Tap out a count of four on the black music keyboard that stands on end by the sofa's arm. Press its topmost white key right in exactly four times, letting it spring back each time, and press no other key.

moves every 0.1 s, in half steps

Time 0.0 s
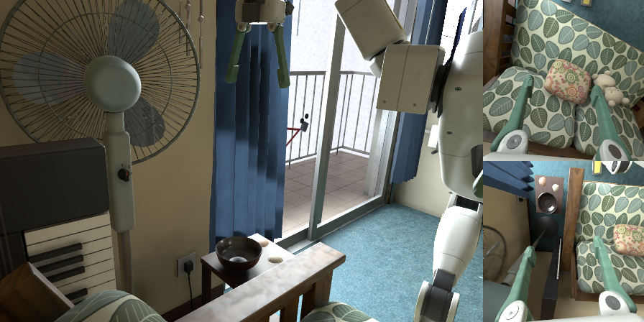C518 R508518442500600500582500443124e557440498 L593542342500600500582500443124e666462338

hold
R497506492501498503500
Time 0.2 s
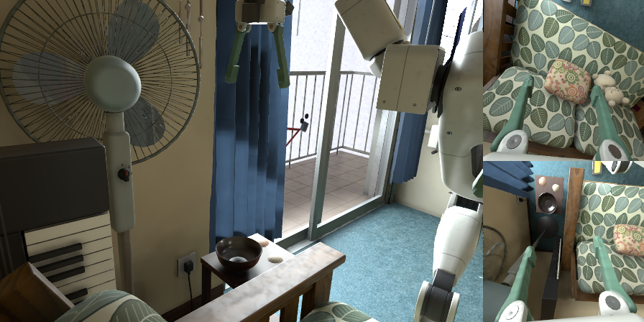C518 R508518442500600500582500443124e557440498 L593542342500600500582500443124e666462338

R493516480501496507500e499498491
R485532464503492514500e493500484
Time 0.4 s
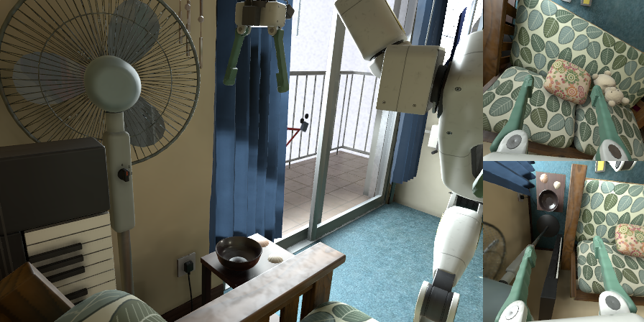C518 R507520439496600501583504444124e557440497 L593542342500600500582500443124e666462338

R478546448505488519500
R472556437505486524500
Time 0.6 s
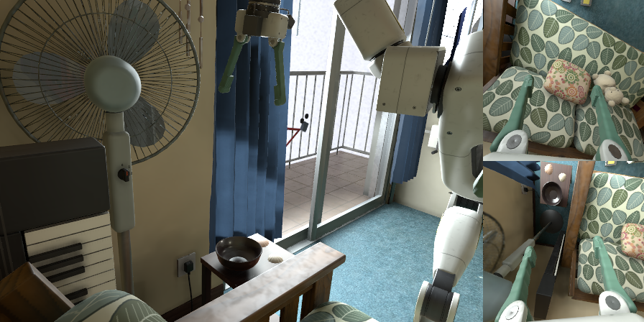C518 R505526433488599503585512449124e555440493 L593542342500600500582500443124e666462338

R466562430504484527500e463516459
R464566429505482530500e450528454
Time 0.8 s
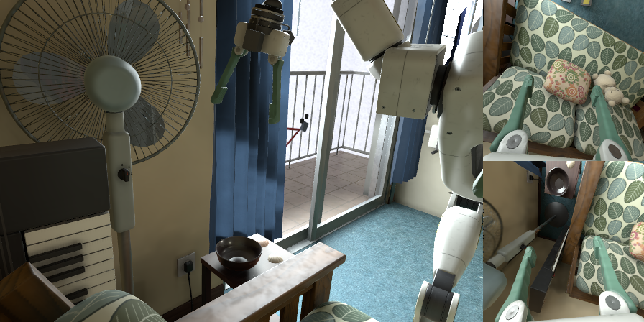C518 R501533425477597505586522455124e551441488 L593542342500600500582500443124e666462338

R462566429505482530500e446534448
R459566430505482530500e446536442
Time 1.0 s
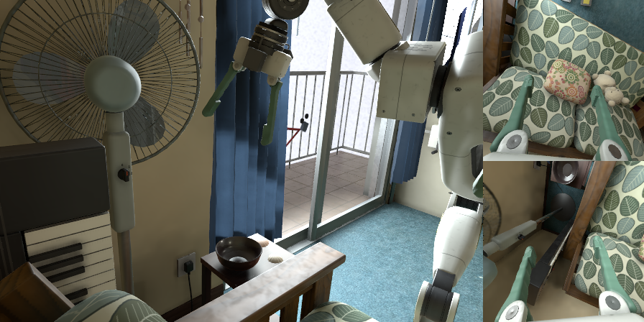C518 R497540417466594505586533461124e545445482 L593542342500600500582500443124e666462338

R458564433505482530500e453534434
R456564437505482530500e457540431
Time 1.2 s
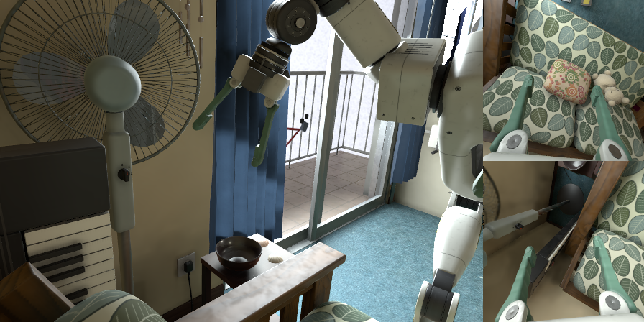C518 R492547410456590505584543468124e540449474 L593542342500600500582500443124e666462338

R456566437505480530500e462544429
R454566438505480530500e463550427
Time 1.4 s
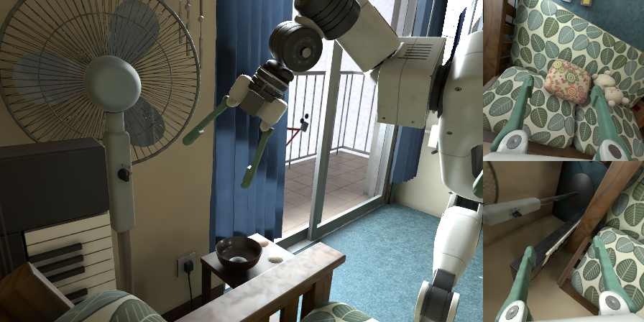C518 R487555403446584504581553475124e536453465 L593542342500600500582500443124e666462338

R450564441505482530500e459560430
R450564443505482530500e465564427
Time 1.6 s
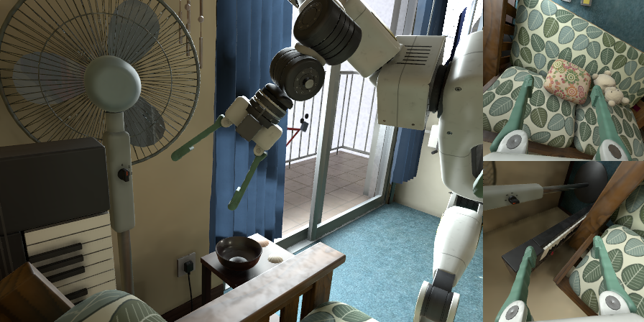C518 R482562397437578502576562482124e532460457 L593542342500600500582500443124e666462338

R448564447504482532500e468570431
R447564449506480533500e470576436
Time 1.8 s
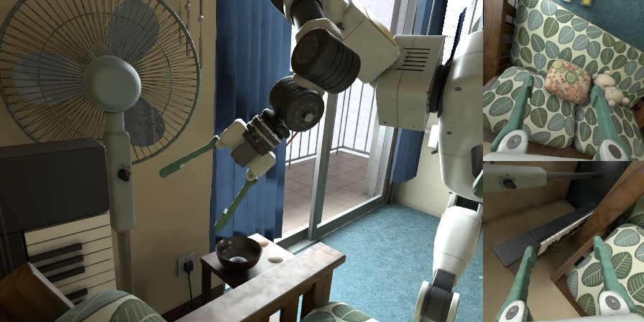C518 R476569391429570499570571488124e528467449 L593542342500600500582500443124e666462338

R447564449507480531500e469588442
R445564450505482530500e469596453
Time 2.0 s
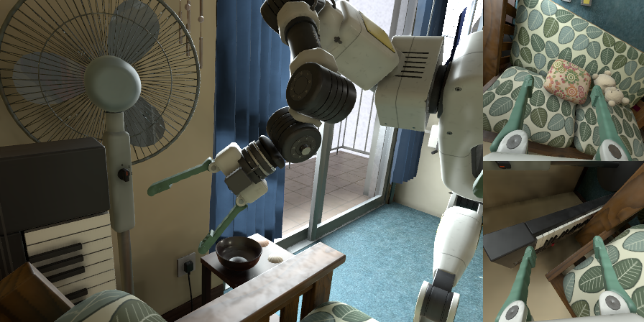C518 R471576385422562496562578495124e525476442 L593542342500600500582500443124e666462338

R443562453505482530500e471600465
R447556461506482528500e471598480
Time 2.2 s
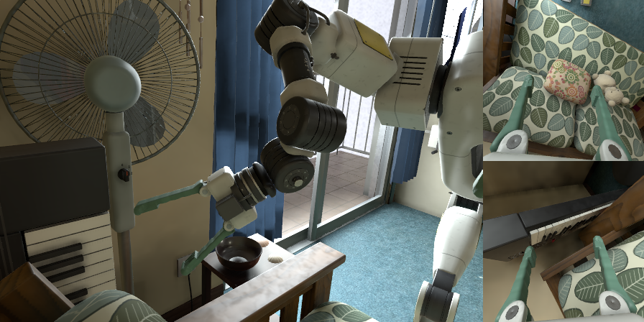C518 R465583380416553492554584500124e522487438 L593542342500600500582500443124e666462338

R454548469505484526500e476590495
R466536478503488519500e484568502
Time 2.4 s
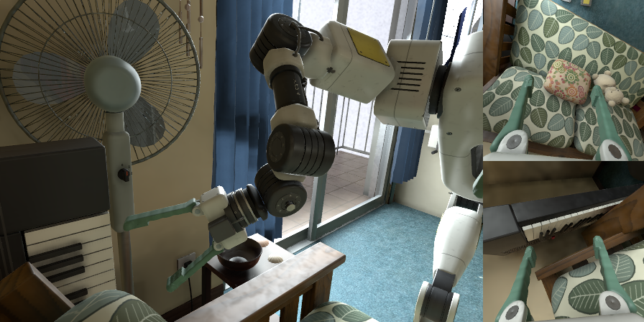C518 R460588377412547489546588504124e520497436 L593542342500600500582500443124e666462337

R475522488503492514500e490546504
R485512494e494524504
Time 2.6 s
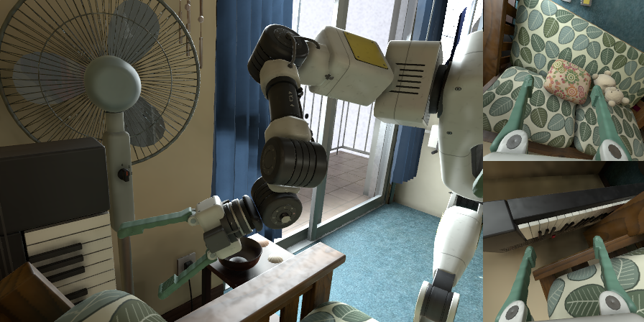C518 R458590376411543487542590506124e519502436 L593542342500600500582500443124e666462337

hold
R498500499499498502500
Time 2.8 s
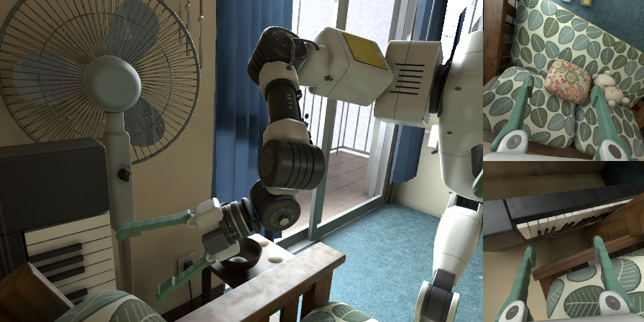C518 R458590375410542487542591506124e518503437 L593542342500600500582500443124e666462337

hold
R500500500
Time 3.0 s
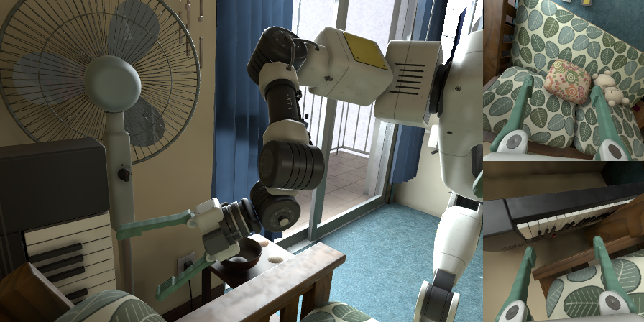C518 R457590376410542486541591506124e518504437 L593542342500600500582500443124e666462337

R487500501e492504514
R465498507e487510533
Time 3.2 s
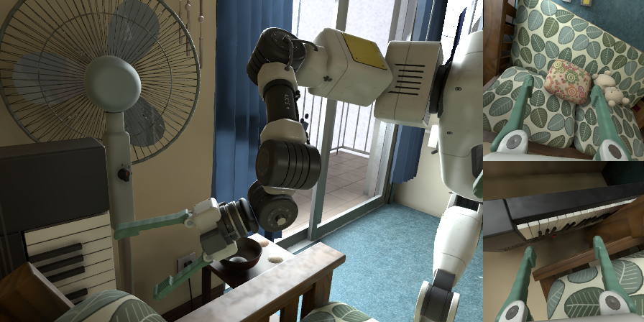C518 R455590376410542486541591506124e518504438 L593542342500600500582500443124e666462337

R451500515e481512546
R452500517e485516548
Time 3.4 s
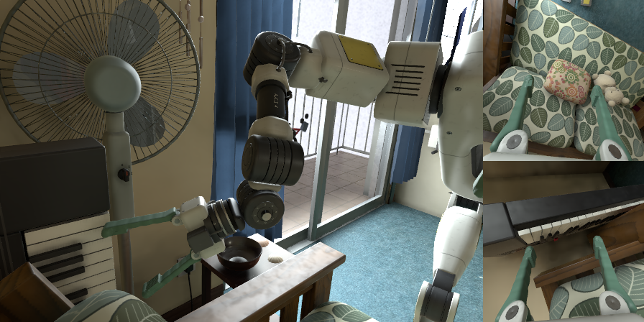C518 R450590378410542487542591506124e516506443 L593542342500600500582500443124e666462337

R465500518e487512542
R477500519e492500529
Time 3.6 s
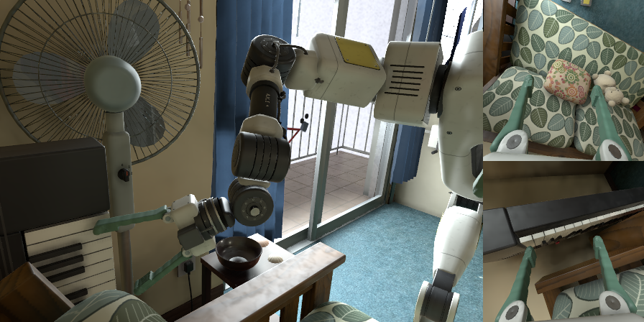C518 R446590380410542487542591506124e515507447 L593542342500600500582500443124e666462337

R486500518e495496522
R491498511
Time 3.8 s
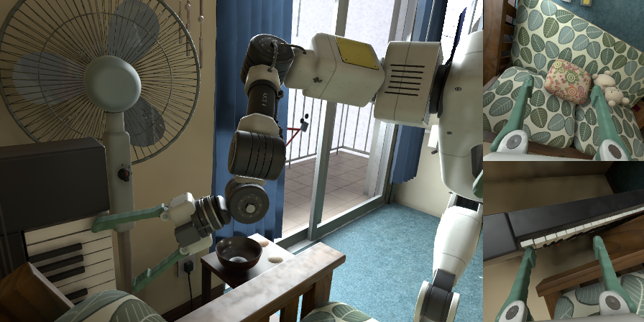C518 R445590381410542486542591506124e514507449 L593542342500600500582500443124e666462337

R492498510
R494500509
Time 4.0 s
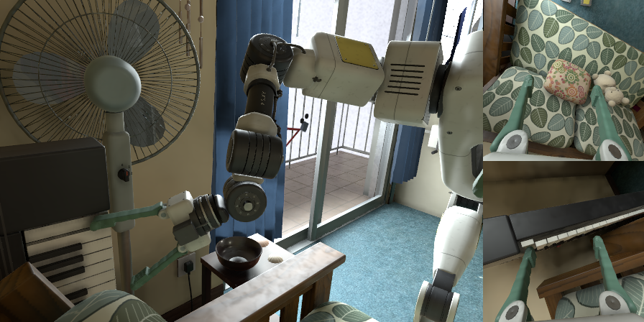C518 R444590382410542486541591506124e514506451 L593542342500600500582500443124e666462337

hold
R499500504
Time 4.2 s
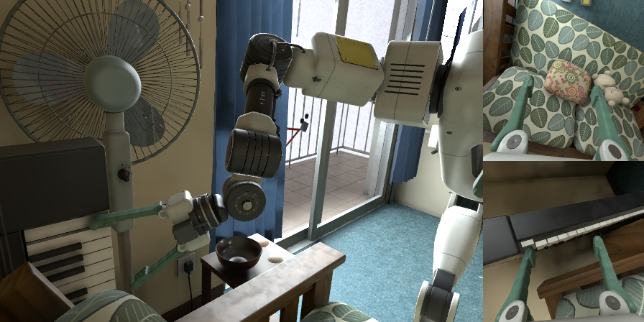C518 R444590382410542486541591507124e514506451 L593542342500600500582500443124e666462337

hold
hold
hold
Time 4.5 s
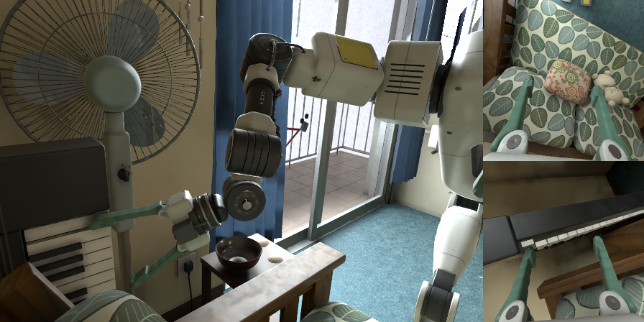C518 R444590383410542486541591507124e514506451 L593542342500600500582500443124e666462337

R503500499
R506500491
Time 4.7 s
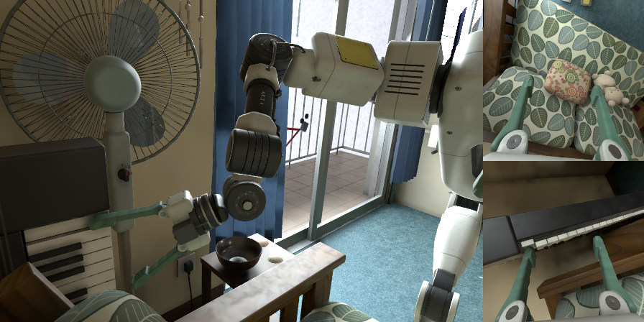C518 R444590382410542486541591507124e514506451 L593542342500600500582500443124e666462337

R515500480
R519500473
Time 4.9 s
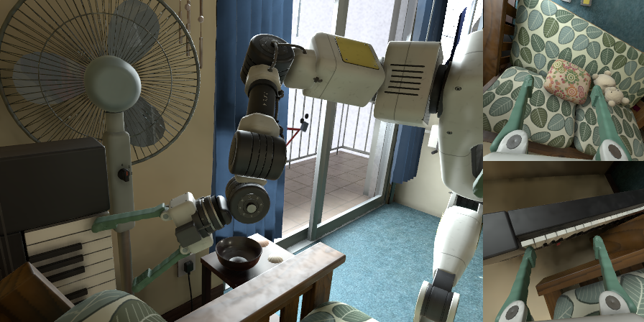C518 R446590380410542486541591506124e514507449 L593542342500600500582500443124e666462337

R504500495
R485500520
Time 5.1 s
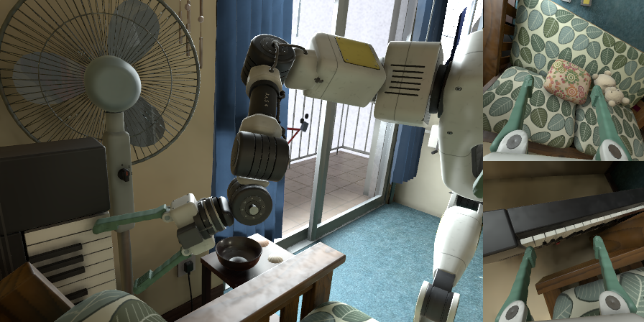C518 R446590380410542486541591506124e514507448 L593542342500600500582500443124e666462338

R481500525
R490500515 L499500502
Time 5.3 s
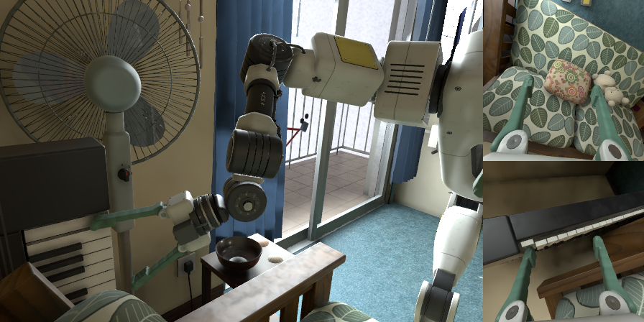C518 R444590382410542486541591506124e514506451 L593542342500600500582500443124e666462337

R496500505
L500500500
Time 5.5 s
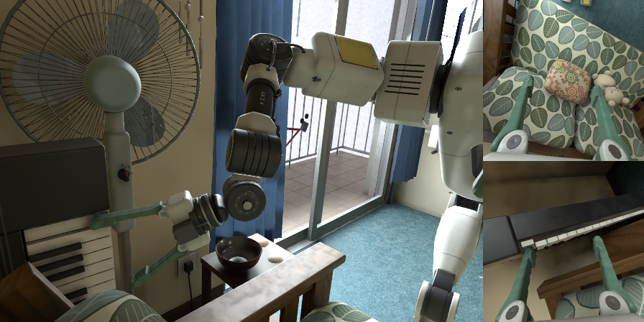C518 R444590383410542486541591507124e514506451 L593542342500600500582500443124e666462338

R501500498
R506500491
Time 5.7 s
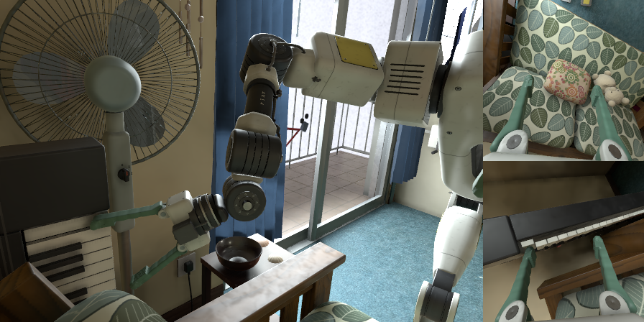C518 R444590383410542486541591507124e514506451 L593542342500600500582500443124e666462337

R515500478
R519500473
